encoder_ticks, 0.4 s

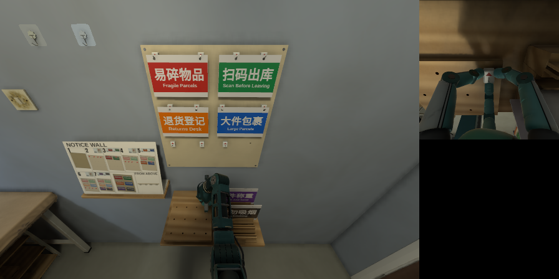R joints -87 37 72 34 -86 126, 51 531 20, 0 0 -100, 83 -57 0, 21, tips 0 -19 151, 16 9 151, -17 10 151. Torso joints 594. Base. Head 86 33. Camera 36 89 734, 6 84 -54, 100 -7 0
1063,2468,2862,2429,1069,3476,21,0,-19,151,16,9,151,-17,10,151,594,0,0,2048,3027,2424

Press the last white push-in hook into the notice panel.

1056,2478,2951,2432,1004,3518,7,0,1,140,-9,-6,134,7,-5,135,594,0,0,2048,3026,2424
